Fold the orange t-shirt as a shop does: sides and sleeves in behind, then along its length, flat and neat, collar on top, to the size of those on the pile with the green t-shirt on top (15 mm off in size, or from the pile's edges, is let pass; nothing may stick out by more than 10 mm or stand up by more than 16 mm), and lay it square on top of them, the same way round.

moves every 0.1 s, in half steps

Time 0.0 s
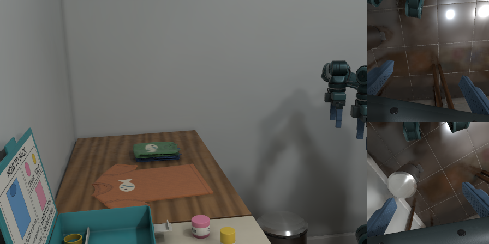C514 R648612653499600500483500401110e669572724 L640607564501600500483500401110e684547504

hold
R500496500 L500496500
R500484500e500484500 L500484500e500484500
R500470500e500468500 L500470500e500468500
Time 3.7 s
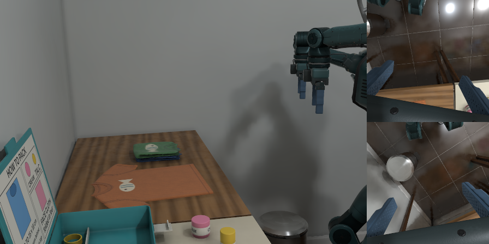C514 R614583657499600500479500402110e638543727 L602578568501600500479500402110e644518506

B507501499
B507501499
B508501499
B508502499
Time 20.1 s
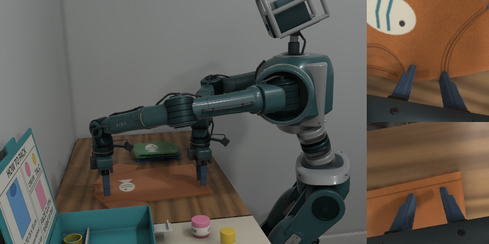C514 R511642585500600500521500402040e527573657 L434642568500600500521499402040e496567531

R500518500 L503518497
R500512500 L501512498
hold
hold
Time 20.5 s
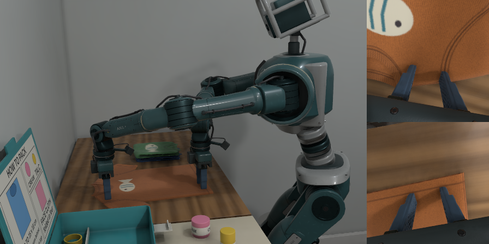C514 R511645585500600500521500402040e527574657 L434645568500600500521499402040e496568531

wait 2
R500504500 L500504500
R500506500 L500506500
R500506500 L500508500
R500506500 L500508500
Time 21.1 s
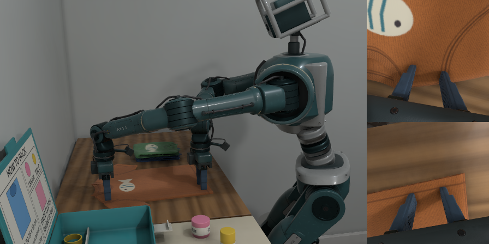C514 R511646585500600500521500402040e527574657 L434646568500600500521499402040e496569532

R500506500 L500508500
R500506500 L500506500
R500508500 L500506500
L500508500
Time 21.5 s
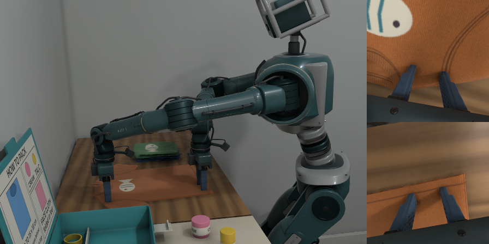C514 R511646585500600500521500402040e528575657 L434647568500600500521499402040e496570532

R500506500 L500510500
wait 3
L500508500
hold
hold
R500506500500500500495 L500508500500500500495
hold
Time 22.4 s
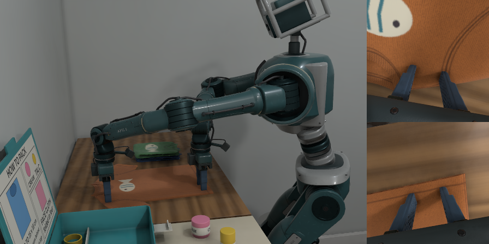C514 R511646585499600500521500402038e527575657 L434647568500600499521499402040e496570532

hold
R500506500
R500506500501500498496 L500508500500500500496
hold
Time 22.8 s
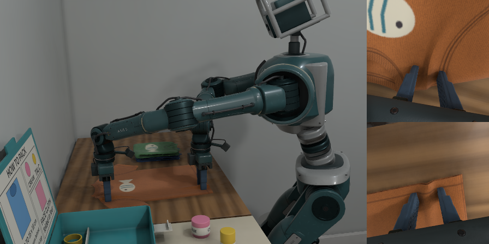C514 R511646585500600500521500402032e528575657 L434647568500600500521500402032e496570532

hold
hold
R500506500500500500496 L501508498500500500496
hold
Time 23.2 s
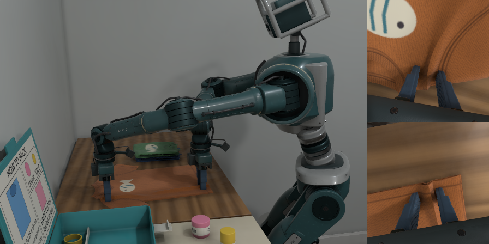C514 R511646585500600500521500402028e528575657 L434647568500600500521500402028e496570532

hold
hold
R500508500501500498495 L501508498501500498495
hold
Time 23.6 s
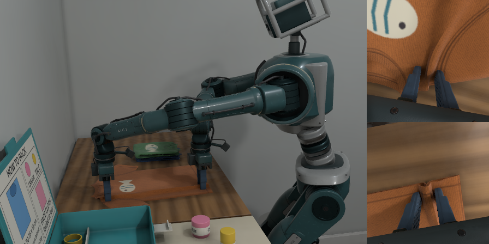C514 R511646585500600500521500402023e528575656 L434647568500600500521500402023e496570532

R500506500500500500500 L500508500
hold
R499506502500500500496 L500508500500500500496
hold
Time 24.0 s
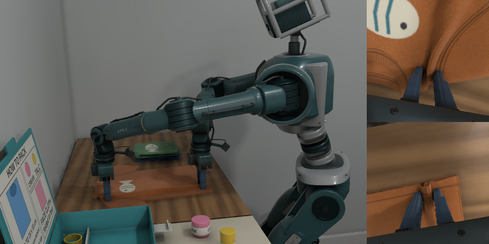C514 R511646585500600500521500402020e528575657 L434647568500600500521500402020e496570532

hold
hold
R500508500501500498496 L501508498500500500496
hold
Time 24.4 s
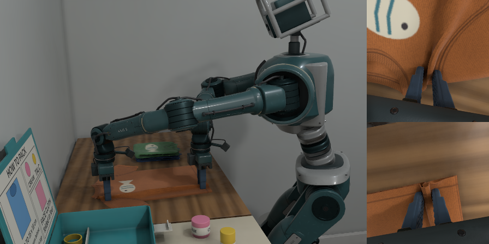C514 R511646585500600500521500402016e528575656 L434647568500600500521500402016e496570532

R502506501
hold
R499506502500500500496 L500508500500500500495
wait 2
R500508500
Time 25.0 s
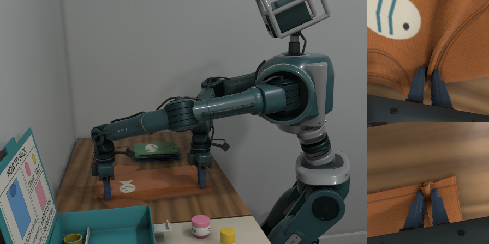C514 R511646585500600500521500402012e527575657 L434647568499600500521500402012e496570532

R500506500500500500495 L501508498501500498496
hold
R499508502
hold
R499506502
hold
L501508498498500499500
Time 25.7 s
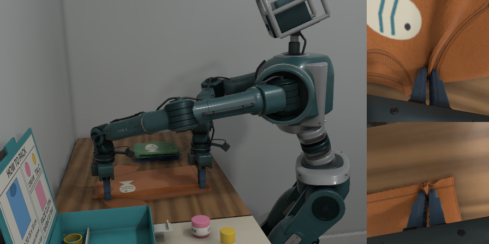C514 R511646585499600499521500402006e527575657 L434647568500600500521500402007e496570532

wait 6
L501510498
R499508502
L501508498
R499506502
hold
hold
hold
hold
hold
R499508502 L501510498
hold
R499506502
L501508498
hold
hold
R499508502
hold
R499506502
L501510498
hold
hold
R499508502
hold
L501508498
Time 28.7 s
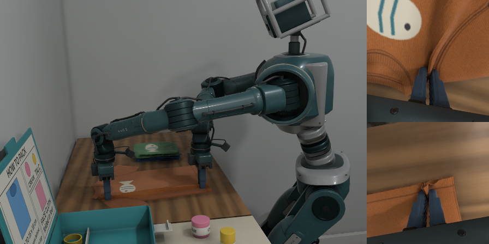C514 R511646585499600499521500402006e528575657 L434647568500600500521500402007e496570532

R499506502
L501510498
hold
hold
L501508498
R499508502
hold
hold
R499506502 L501510498
hold
hold
hold
R499508502 L501508498
hold
hold
R499506502 L501510498
hold
hold
hold
R499508502 L501508498
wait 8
R501498503503500499500 L501500498
R501490503 L501492498
R502480501501500498495 L502482501500500500495
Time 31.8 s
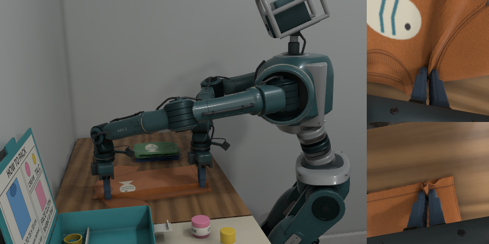C514 R511645585500600500521500402005e527574657 L434646568500600500521500402005e496570531

R503474499 L502474501
R503472499 L503470499
R503470499 L503470499
R503468499498500499500 L503468499
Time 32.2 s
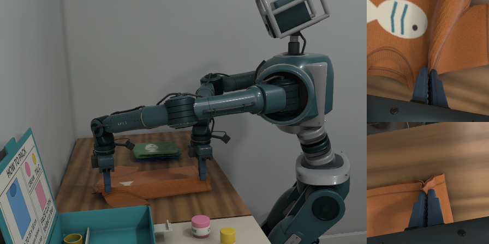C514 R511638585500600500521500402003e527571657 L435640568500600500521500402004e496567529

R503468499496500499500 L503468499
R503472499496500499500 L503470499
R505474498496500499500 L504474500
R503476497496500499500 L504478500
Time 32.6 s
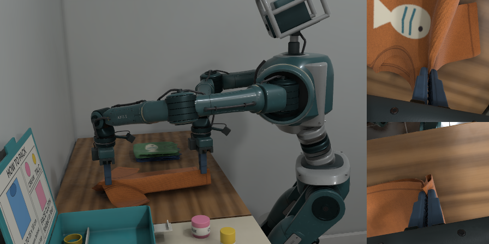C514 R512632585501600497521497402003e527568659 L435634568500600500521500402004e497564527

R503480497496500500500 L503480499500502500500
R503490499 L501488498
hold
hold
hold
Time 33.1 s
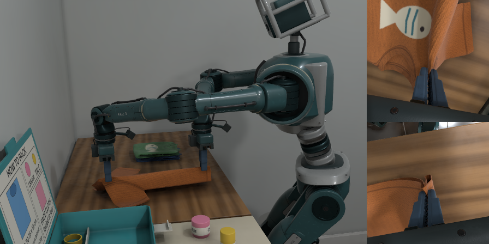C514 R512630584501600496521496402003e527567660 L436631568500600500520500402004e497562526

R500500500
R501498498 L502500501
R504488495496500499500 L505488498
R508476490492502497500 L507476492501500503500
R511470487491502495500 L509470488
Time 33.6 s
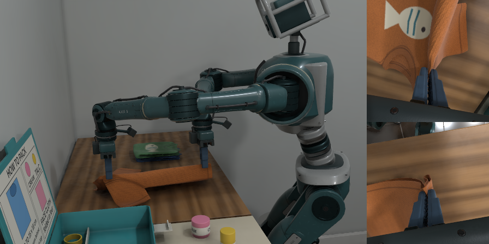C514 R514627583502600492520492402003e526566661 L437628567499600500520500402004e498561524

R511472487493500495500 L510470489e510478480
R511470487492500497500 L510468489499502502500
R512468485491502497500 L511466487
R513466483489502496500 L514466486499500502500
